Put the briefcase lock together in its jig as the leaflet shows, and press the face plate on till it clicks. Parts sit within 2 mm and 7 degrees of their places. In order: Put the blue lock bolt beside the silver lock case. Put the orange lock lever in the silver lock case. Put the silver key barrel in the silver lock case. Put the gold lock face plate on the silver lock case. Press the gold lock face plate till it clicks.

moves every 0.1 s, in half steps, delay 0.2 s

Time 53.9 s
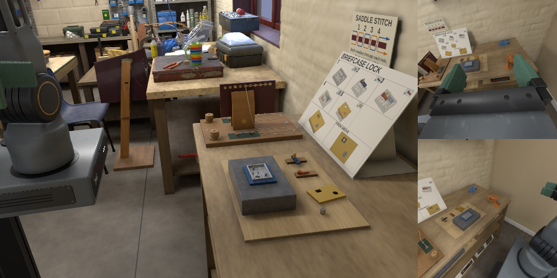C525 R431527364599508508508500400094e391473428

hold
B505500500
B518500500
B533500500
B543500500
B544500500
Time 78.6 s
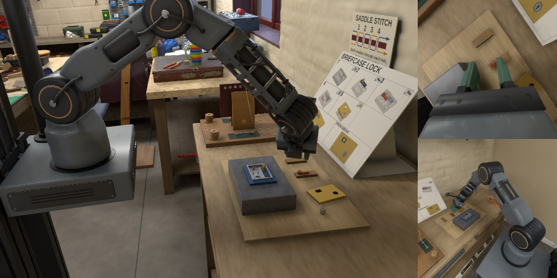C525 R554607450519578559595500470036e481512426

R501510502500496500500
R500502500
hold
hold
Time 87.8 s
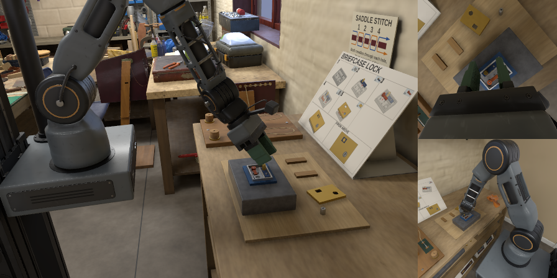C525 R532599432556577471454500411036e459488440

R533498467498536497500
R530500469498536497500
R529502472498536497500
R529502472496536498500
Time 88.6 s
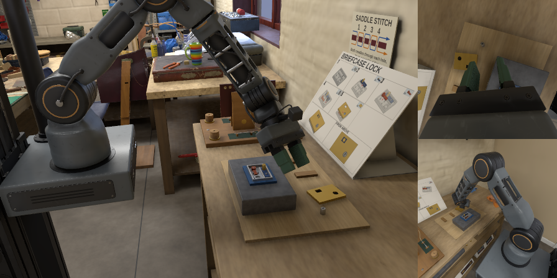C525 R545600418534574442414499448036e471498440

R528506471496536498500
R528508471496536498500
R530512469496536498500
R530518469496536498500
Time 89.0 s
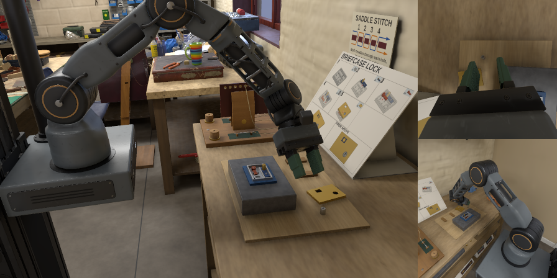C525 R551601412518572433404499474036e478507440

R529522472497532500500
R523526477497526500500
R514532485497518500500
R507526493497510500500
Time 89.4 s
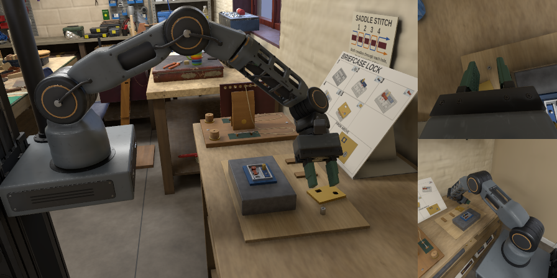C525 R558606406499570429400500501036e487524437

hold
hold
R500500500
hold
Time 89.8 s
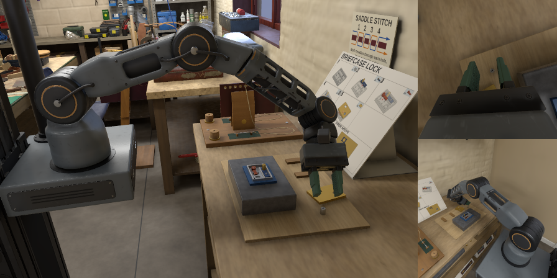C525 R559609405496569428400500506036e489529437

R498506497
R494518492498498501500
R493528490497496502500
R495530493498496501500
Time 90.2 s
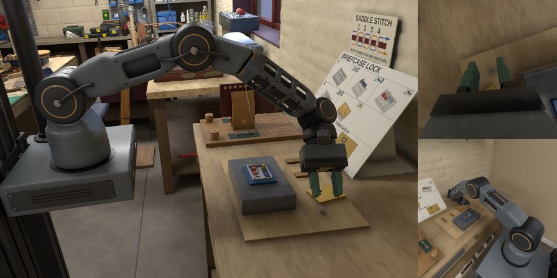C525 R558610405496569428400500505036e489529437

R496526498
R499520498
R500512500
R500506500
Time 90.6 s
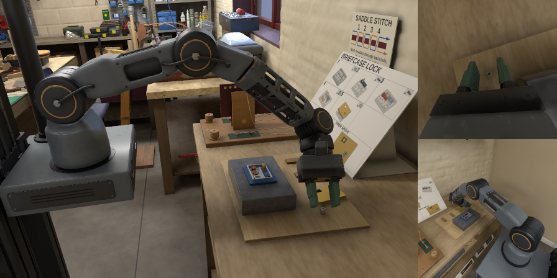C525 R557616403497568427400499503036e490532436

hold
hold
hold
R500500500498500501472
hold
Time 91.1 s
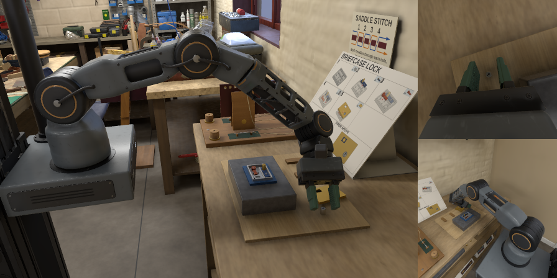C525 R557617403497568427400499503036e490533436

hold
hold
hold
hold
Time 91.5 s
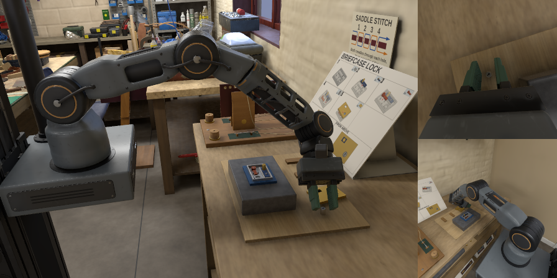C525 R557617403497568427400499503024e490533437

hold
hold
R500500500500500500497
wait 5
R500482500501492502500
R501466502502484503500
R500462503503476505500
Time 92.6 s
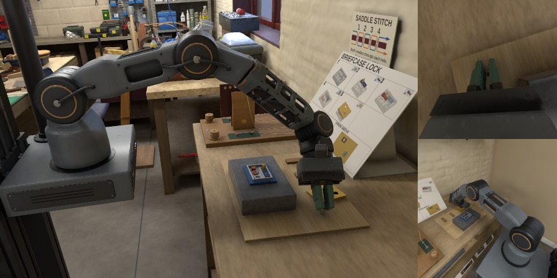C525 R557617403497568427400498502010e490532436

R498468504506468508500
R496472505506464508500
R495474506504462509500
R494478509504462509500
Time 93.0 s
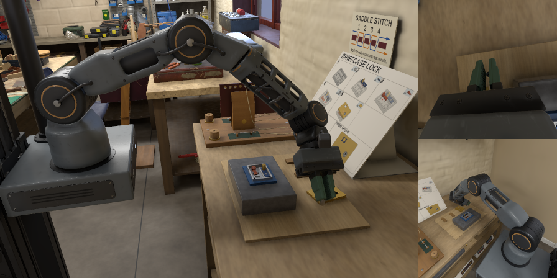C525 R557610404507570429401495485010e487523436

R492480510506464508500
R490482510506464508500
R490484510503462508500
R490488510503462508500
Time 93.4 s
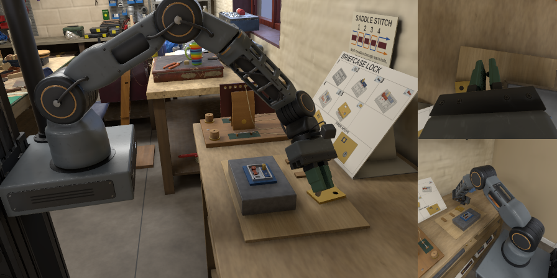C525 R556605406523574437411489455010e480510435

R489490512505464507500
R488490514505464507500
R486490512505462507500
R486492512505462507500
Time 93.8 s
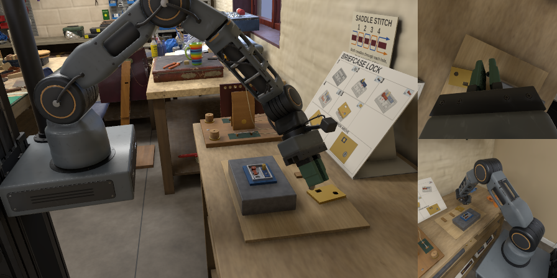C525 R554603408534577446426487435010e476504434

R486494512505462507500
R485496513503462505500
R485496513503462505500
R486496515505462504500
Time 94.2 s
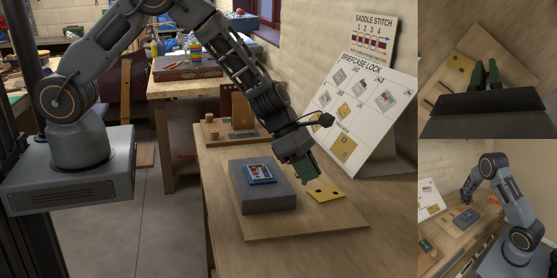C525 R551601410543581460448486416010e471498432

R485496513504464502500
R483496514504462502500
R481498515504462502500
R483500514506462501500
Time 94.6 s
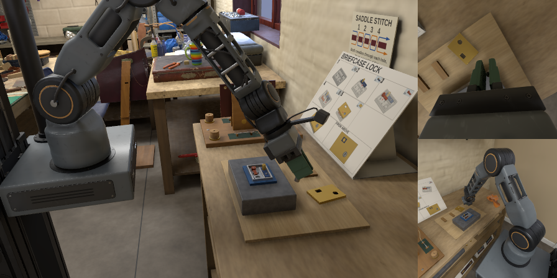C525 R548600413550583475474487404010e467494430

R483500514504462499500
R481500515504462499500
R481500515504462499500
R481500515506464498500
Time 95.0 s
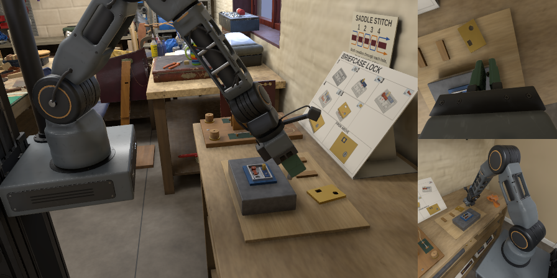C525 R544600417554584493503490401010e464492427

R480500517508462497500
R479500515507462495500
R479500515507462495500
R480498517507464495500
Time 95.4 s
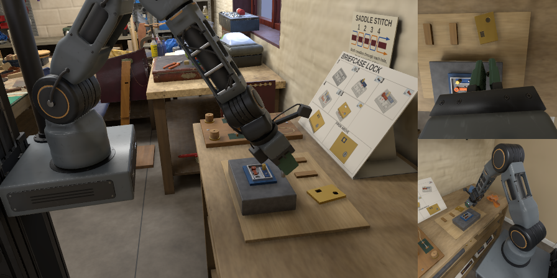C525 R540600420554583512531494405010e462491424

R478500518507464495500
R475500517508462494500
R475500517510462493500
R474500518510464493500
